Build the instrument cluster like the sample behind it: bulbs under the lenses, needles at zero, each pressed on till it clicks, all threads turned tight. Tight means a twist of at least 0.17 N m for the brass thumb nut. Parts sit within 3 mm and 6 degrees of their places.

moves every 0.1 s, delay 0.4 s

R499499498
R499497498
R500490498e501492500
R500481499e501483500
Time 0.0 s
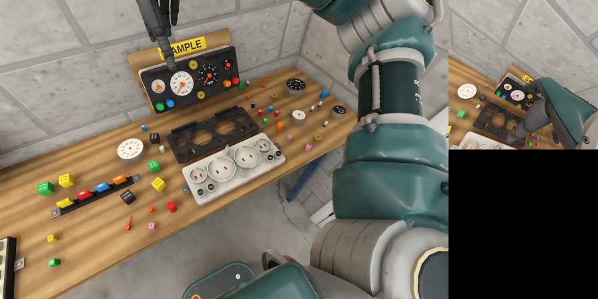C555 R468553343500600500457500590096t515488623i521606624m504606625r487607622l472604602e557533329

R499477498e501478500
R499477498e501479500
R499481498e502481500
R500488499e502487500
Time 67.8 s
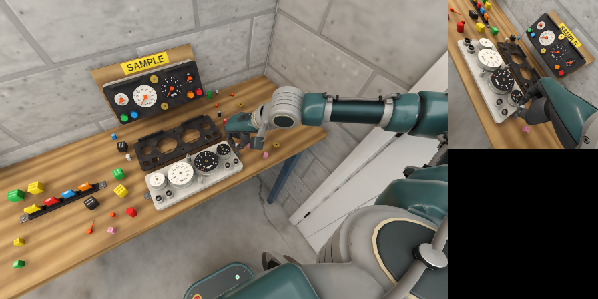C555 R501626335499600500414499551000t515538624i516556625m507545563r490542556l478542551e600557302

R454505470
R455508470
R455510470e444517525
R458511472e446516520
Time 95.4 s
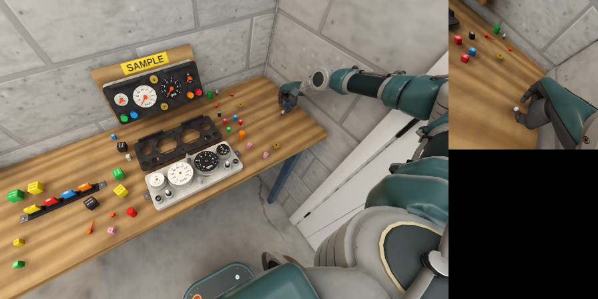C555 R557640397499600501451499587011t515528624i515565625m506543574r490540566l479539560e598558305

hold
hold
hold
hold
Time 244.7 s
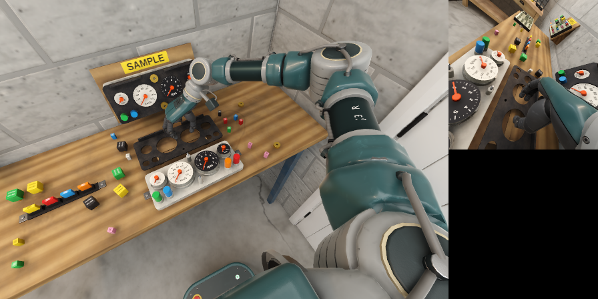C555 R458634358499600500409499458043t515518624i524576625m506576625r490540566l479539559e548562333

hold
hold
hold
R500502499t500505500i500495500m500495500
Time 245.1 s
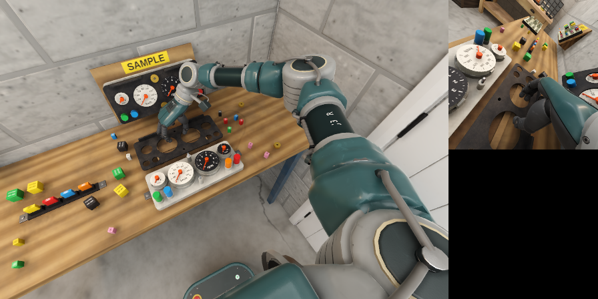C555 R454639359499600500413499451043t515517624i524576625m506576625r490540566l479539559e541567333

R500505498
R500508498i500495500m500495500
R500509498501499499500t500504500i500496500m500496500
R500509499t500505499m500497499
R500508498500500500500t502519495i499491498m500491497r500501498l500500498
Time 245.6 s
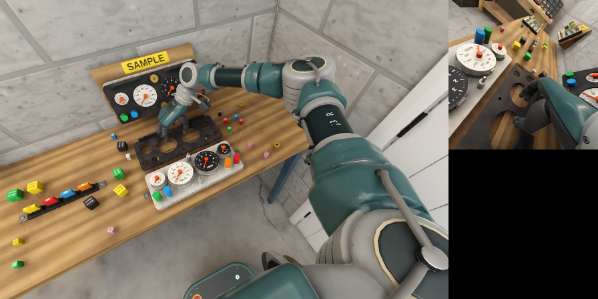C555 R454640359499600500413499451036t515521624i524572625m506572625r490540566l479539559e541567333

R500505498t500501500i500499500m500499500r501500500l500500501
R500502499t501509498i500495499m500495499r500500499l500500499
Rt499491502i501504501m500504501r500500501l500500501
Rt499493502
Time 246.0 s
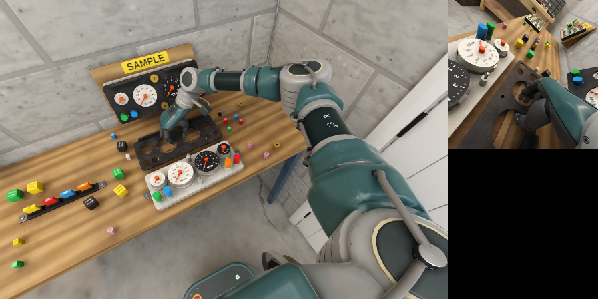C555 R454644359499600501413500450027t515526624i524568625m506568625r490540566l479539559e540570333

Rt499492502m500504501
Rt500498500i500501500
Rt500505500i500497500m500498500
Rt500507500i500495500m500495500
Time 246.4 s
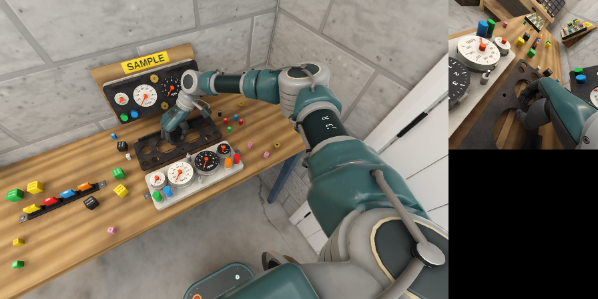C555 R454645359499600500413499451022t515529624i524566625m506566624r490540565l478539559e540570333

Ri500495500
Rt500505500i500495500m500495500
Rt500505500i500494500m500495500
Rt500501500i499499500m501500500
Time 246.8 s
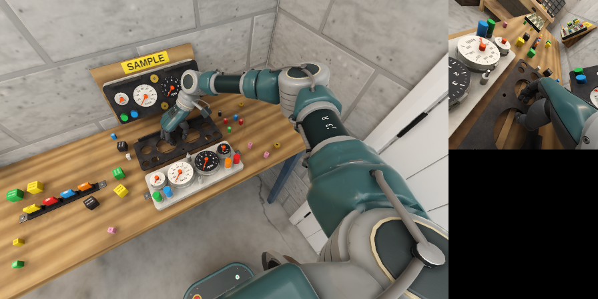C555 R454645359499600500413499451022t515529625i524566625m506566625r490540566l478539559e540570333

Rt501506498i499498499m500499499
Rt501511496i499496498m500497498r500500497l501500497
Rt501514496i499493498m499494498
R500496498i499493498r500500497e498496501
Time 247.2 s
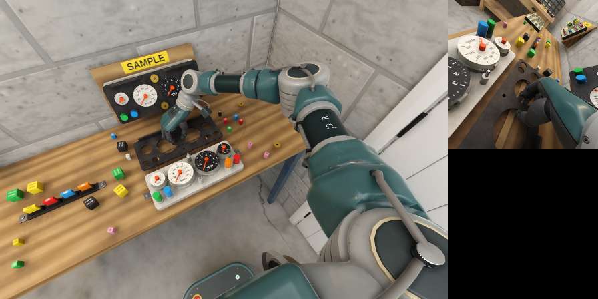C555 R454645359499600500413499451016t515531625i524562626m507563625r490540566l478539559e540570333

R500491498t501512496i499493498r500500497l501501498
R501482496l501501498
R503475492m500494497r500500497l500500498
R506467486l500500498
R510465479r500501497l500500498e523478499
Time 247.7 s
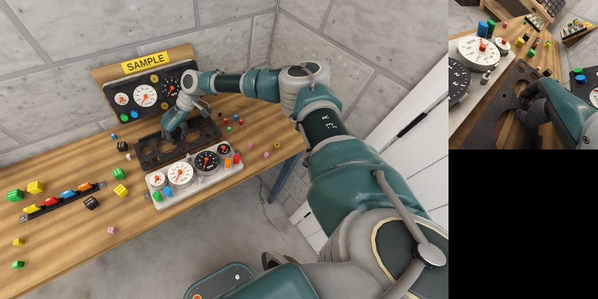C555 R455644359499600501413499451014t515533624i524562626m506563625r490540562l479539556e540569333

R514470472e527480497
R518479466r500501498l500501498e529485495
R521491461e530490493
R521500459e531494491
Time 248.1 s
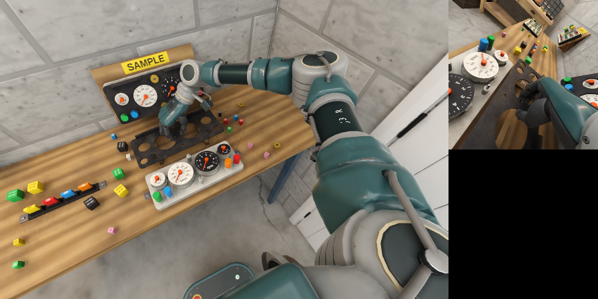C555 R457631354499600501413499451014t515533624i524562625m506563625r490540559l479540553e548561333

R519507461r500501499l500501499e526501491
R516510467e521503492
R512511477e512502495
R507508486
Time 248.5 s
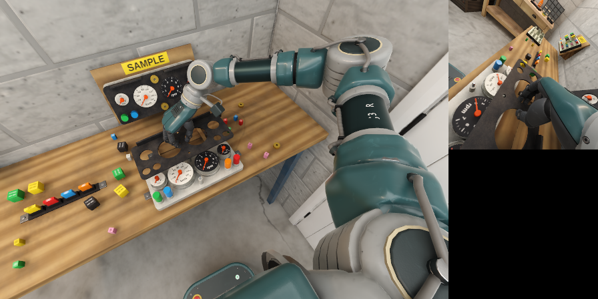C555 R466626338499600501413500451014t515533624i524562625m506563625r490541557l478541552e562555330

R502503493
hold
hold
hold
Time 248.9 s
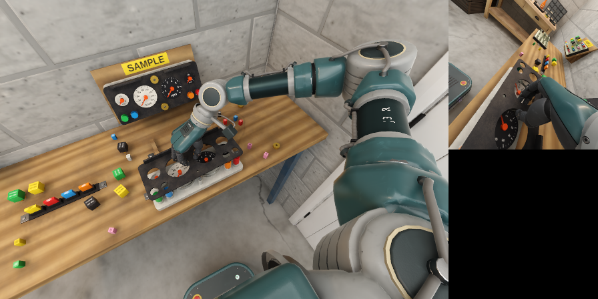C555 R472631328499600501413499451014t515533624i524562625m506563625r490542556l478542551e568556327

R501500498500501501500
R501501498500502502500
R501502498501502502500
R500504498501501502500
R500505498
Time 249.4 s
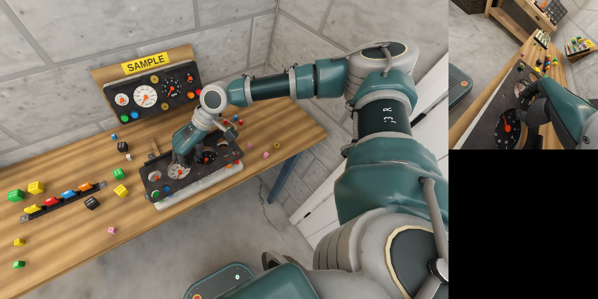C555 R472631328498600500413499451014t515533624i524562625m506563625r490542556l478542551e569557327

R500505499
R499503499
R499502498
R500501498
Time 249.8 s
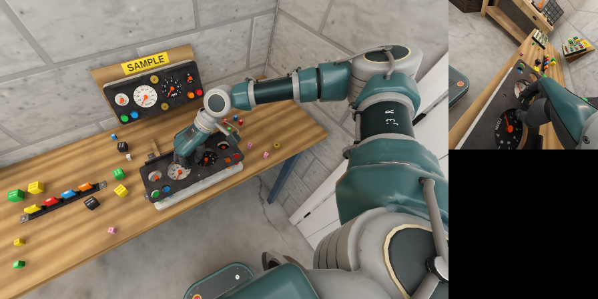C555 R472633327496600501412497453014t515533624i524562625m506563625r490542556l478542551e570558326

hold
hold
hold
R499501499
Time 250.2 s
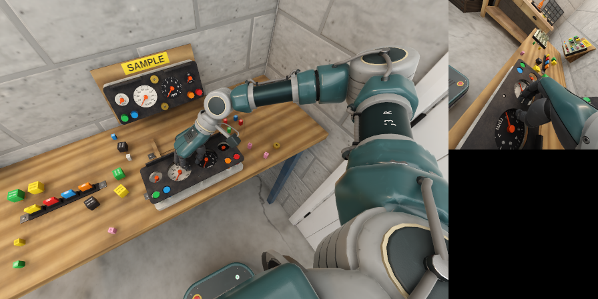C555 R472635327496600501412497453014t515533624i524562625m506563625r490542556l478542551e570559326

R499504499
R499505499
R500504499
hold
hold
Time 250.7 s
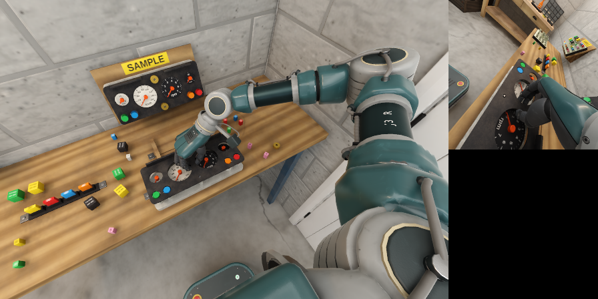C555 R472635327496600501412497453014t515533624i524562625m506563625r490542556l478542551e570559327

Rt500509498i500495499m500495499r499501500
Rt500503499i500498499m500498499r500501500
Rt500499500i500501500m500500499r500499500
Rt500498500m500501500r500499500
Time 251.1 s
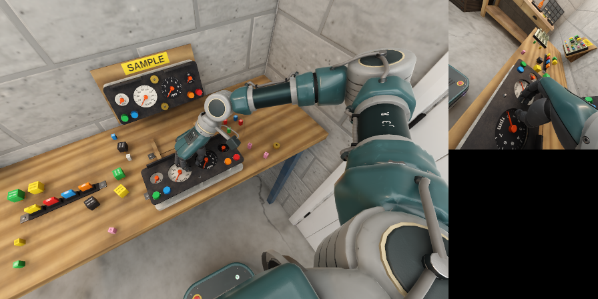C555 R472637328496600501412497453014t515533624i524562625m506563625r490542556l478542551e569560327

Rt500498500i499502500m500502500
Rt500497500i500502500m500502500
Rt500496500i500503500m500502500
R500501498t500495501i500503500m500501500
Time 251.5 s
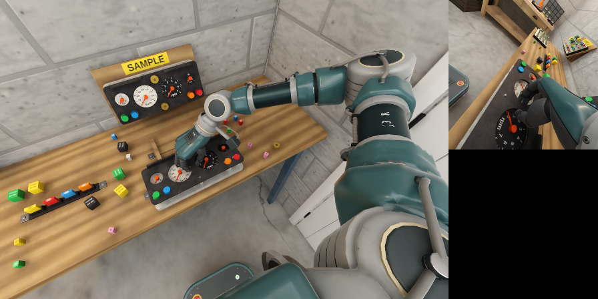C555 R472637328496600501412497453016t515533624i524563626m507564625r490542556l478542551e569560327

Ri500503500
R500498499t500496501
R500494499t500496501
R500487499t500497500r500500501l500500501
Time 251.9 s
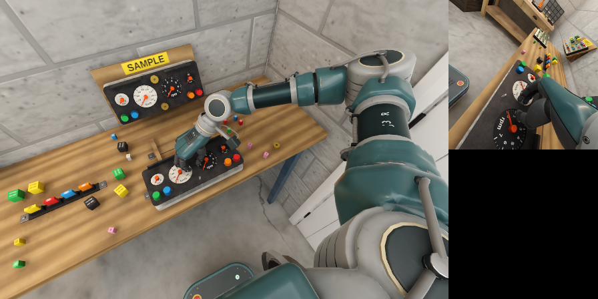C555 R472637328496600501412497453020t515531624i524566625m507567625r490542556l478542551e569560327

R500484498t500499500i500499500r500500503l500498504
R499486498t501500500r500499504l500499503
R499490498r500499507l501498505
R499494499l501500503
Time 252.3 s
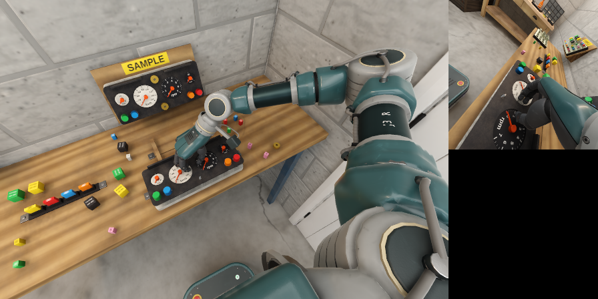C555 R472634328496600501412497453025t514527624i524568625m507566625r490542556l478542551e570559326

Rr500500504l500500503
Rr500500502l500500502
hold
Rr500500501
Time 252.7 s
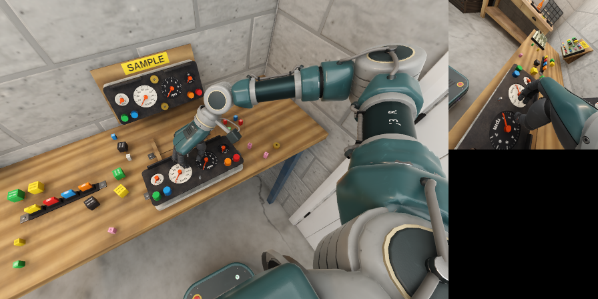C555 R472630327496600501412497453025t515526624i524567625m507566625r490540563l478540556e571557326

Rl501500501
R500500498
hold
hold
R499500498
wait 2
R504497500500498500500t500495500i500506500m500506500
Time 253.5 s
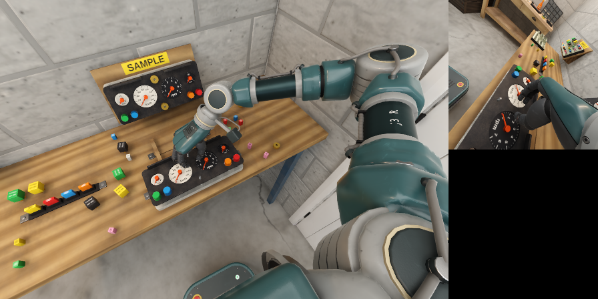C555 R472630327496600501412497453025t515526624i524567625m507566625r490541566l479540559e571557326

R510494502500495500500e506497497
R522492507500490499500i500504500
R534491512500484499500
R544492516500480499500
R550493518500477499500
R552496518500476499500e512498493
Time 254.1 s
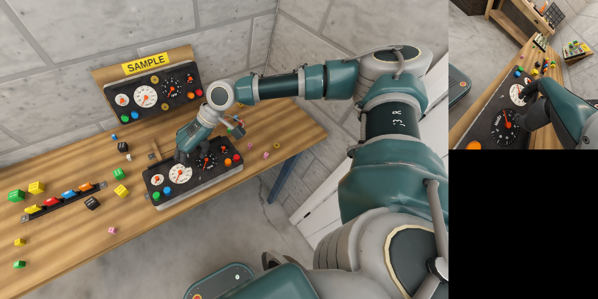C555 R480628330496600501418498443035t515522624i524572625m507572625r490541566l479540559e574557325

R552498518500475499500e508496495
R552498519500475499500
R552500519500476499500
R551505519501476498500
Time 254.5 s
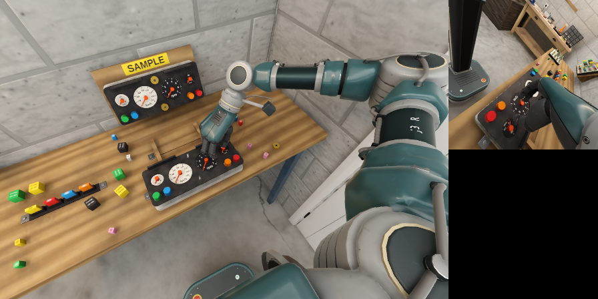C555 R501625338497600500442498419035t515522624i524572625m507572625r490541566l479540559e581556320

R550509518501476498500
R548517517500477498500e499502500
R544525516500479499500e496504502
R536529513501483499500e495507503
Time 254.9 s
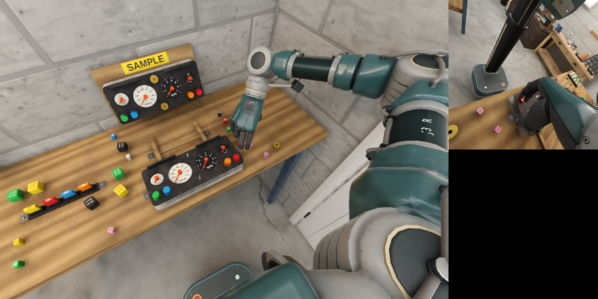C555 R521626346497600500470499405035t515522624i524572625m507572625r490541566l479540559e584556318

R527529509501487498500e494510504
R516521505501492498500e493507505
R507512502
R502506499501499500500
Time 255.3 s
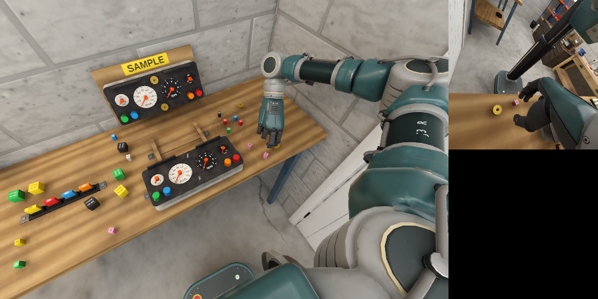C555 R539636353497600500500500400035t515522624i524572625m507572625r490541566l479540559e583559318

R500502498
hold
hold
hold
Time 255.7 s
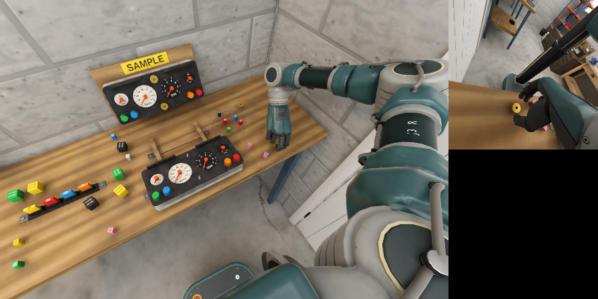C555 R544643355498600500508500400035t515522624i524572625m507572625r490541566l479540559e582560319

R499499499
hold
R499498499
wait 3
R500502499
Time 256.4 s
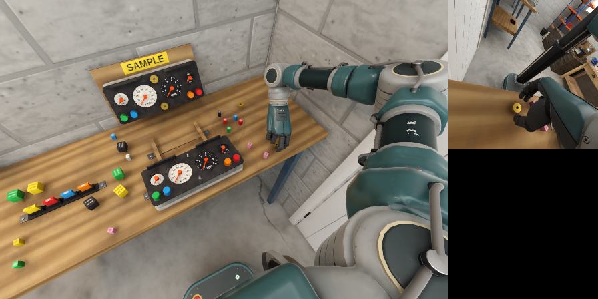C555 R544642355498600500508500400035t515522624i524572625m507572625r490541566l479540559e582560319

R500504499
R500508499500500499500
R500510499
R500509499
R500505499
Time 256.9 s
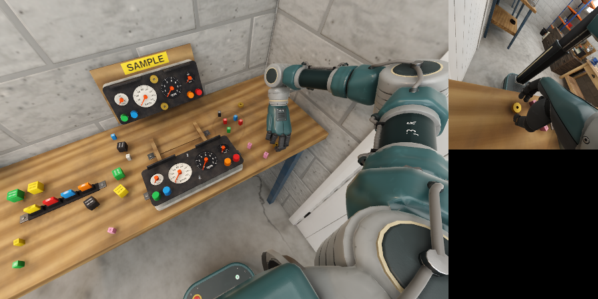C555 R544643355498600500508500400035t515522624i524572625m507572625r490541566l479540559e581561320

R500502498
hold
hold
hold
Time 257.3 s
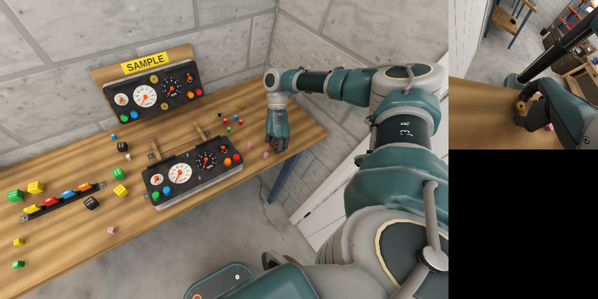C555 R544647355499600500508500400035t515522624i524572625m507572625r490541566l479540559e580562320

Rt500506500i500495500m500495500
hold
Rt500506500i500495500m500495500
Rt500505500i500495500m500495500
Rt500504500i500495500m500495500
Rt500504500i500494500m500495500
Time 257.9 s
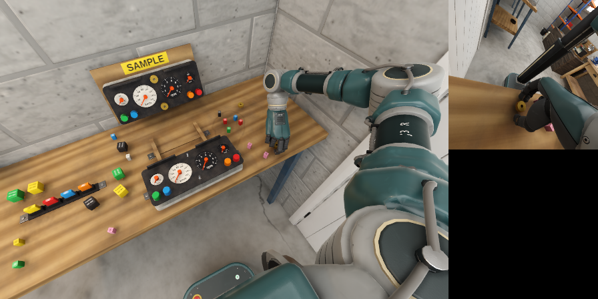C555 R544647355499600500508500400030t515525625i524569626m507570625r490541566l479540559e580562320

Rt500501500i500499500m500499500
Rt500506498i499498499m500498499r500500499
Rt501511497i499496499m499496498r500500497l500500498
Rt501513496i499494498m499495497
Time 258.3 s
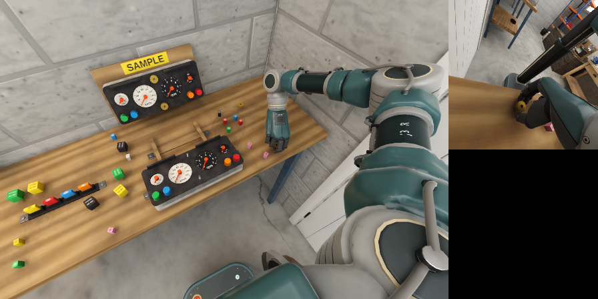C555 R544647355499600500508500400020t515529625i524564626m507564626r490541566l479540559e580562320

R499497499t501511497r500500497l500500497
R498493498500499500500t501512497i499493498m500494498r500500497
R494486496500498500500r500500497l501501498
R488476492500495500500r500500497l501501498
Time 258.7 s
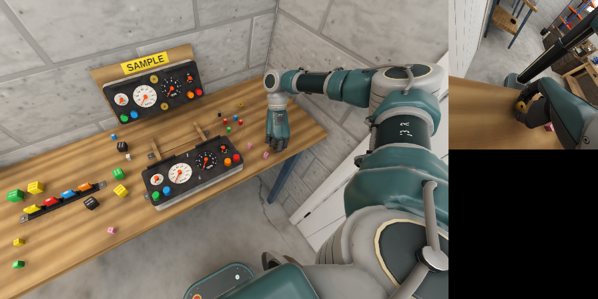C555 R544647355499600500508500400018t515531624i524563626m506564625r490541564l479540558e580562320

R481469488500492500500
R473466484500489500500i499494498r500501497l500500498
R466468480500487500500e492488506
R462474477500485500500l500500498e487488509
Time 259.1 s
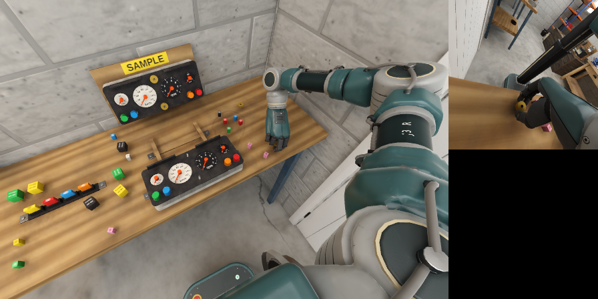C555 R542641354499600500512500401017t515531624i524563626m506563625r490540560l479540555e581560320

R459482476500484500500r499501498l500501498
R457489475500483500500
R455495474499482500500
R455499473499481500500e465500516
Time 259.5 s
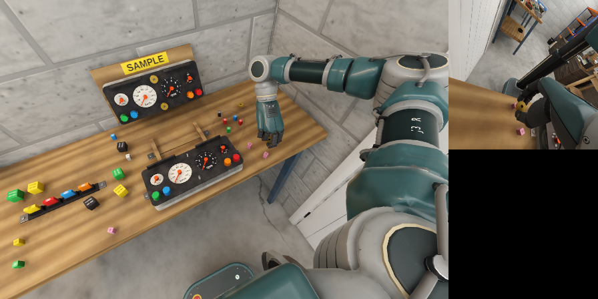C555 R530630347499600500528501404017t515531624i524563625m506563625r491541558l479541553e578556322

R454500473500481500500e462499515
R454501473500482500500e457500514
R455503473500482501500
R455504474500482501500
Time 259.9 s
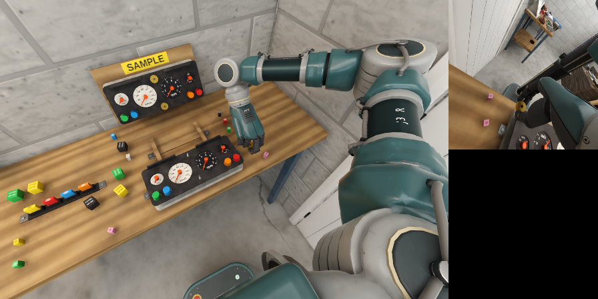C555 R512625336499600500552500415017t515531624i524563625m506563625r490542556l478542551e565555328

R459506476500483500500
R464507479500485500500
R474507484500489500500e470503501
R486506490500494500500
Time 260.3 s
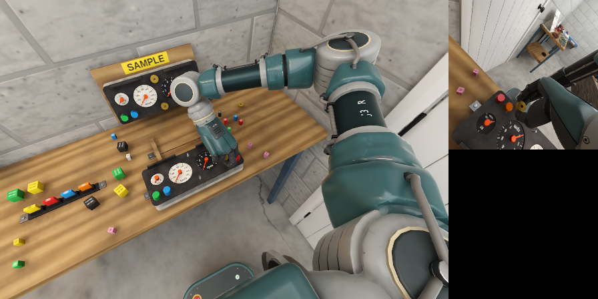C555 R492626325499600500574501433017t515531624i524563625m506563625r490542556l478542551e546556334

R494503496
R498501498
R499500499500500501500
hold
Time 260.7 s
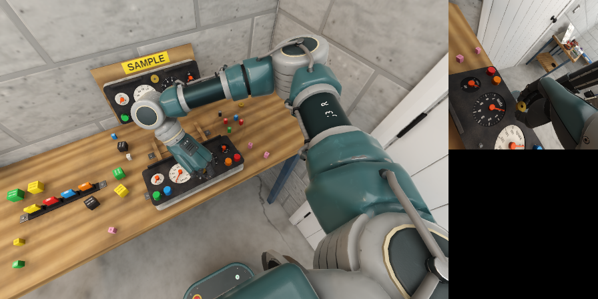C555 R479629317499600499586500449017t515531624i524563625m506563625r490542556l478542551e532557334

hold
R500502499
R501504499
R501507499
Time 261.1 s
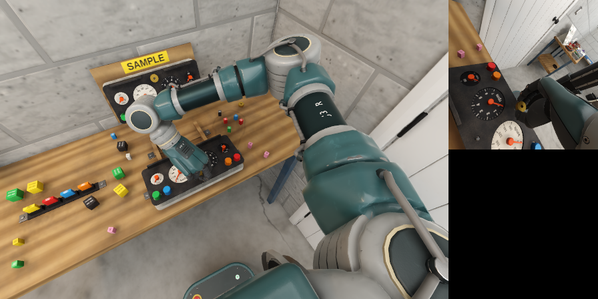C555 R478630317499600499586501449017t515531624i524563625m506563625r490542556l478542551e532558334

R500508499t500512496r500501500
R500506499
R500504499
hold
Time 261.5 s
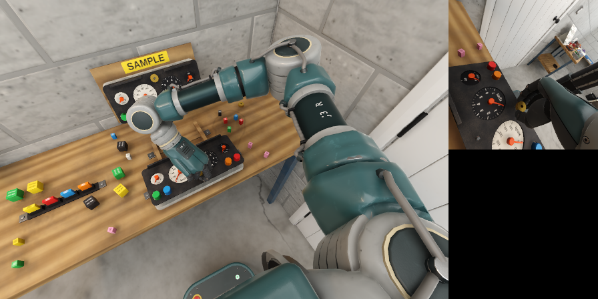C555 R478631317498600499586501449017t515531624i524563625m506563625r490542556l478542551e532559334

hold
hold
R499500499500510500500
R499500499500523500500
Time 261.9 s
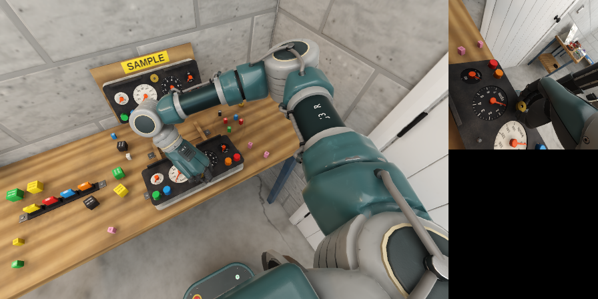C555 R478634317499600499586501449017t514531624i524563625m506564625r490543556l478542551e532560334

R499500499500537500500e522505499
R499500499500547500500
R499501499500552501500e539504496
R500500499500553501500
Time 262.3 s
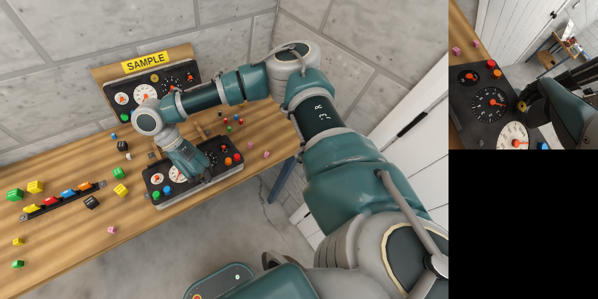C555 R478634317499600499577500436017t514531624i524563625m506564625r490543556l478542551e534561334

R500500498500553500500t502510498i499493498e547501491
R499500498501553500500
R499500499501553500500e546495486
R500500499500553501500
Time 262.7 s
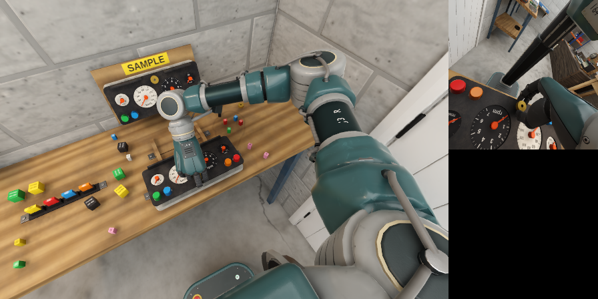C555 R478635317498600499512500401017t514531624i524563625m506564625r490543556l478542551e549564333

R499500499500549501500
R499500499500545500500
R499500499500541500500e524490488
R499500498500537500500
